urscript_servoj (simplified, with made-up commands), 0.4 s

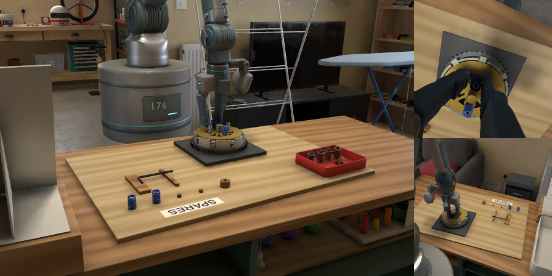R joints -6 36 126 -1 17 7, 456 44 84, 1 0 -100, -1 100 0, 26. Torso joints 249. Base. Camera 1462 -563 431, -82 47 -32, 49 87 1
servoj([-0.1070, 0.6317, 2.2005, -0.0186, 0.2969, 0.1187])
rq_move(181)
set_torso([0.249])
set_base([0.000, 0.000, 0.0000])

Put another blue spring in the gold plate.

servoj([-0.0822, 0.5304, 2.1841, -0.0130, 0.4157, 0.0881])
rq_move(173)
set_base([0.000, 0.000, 0.0001])
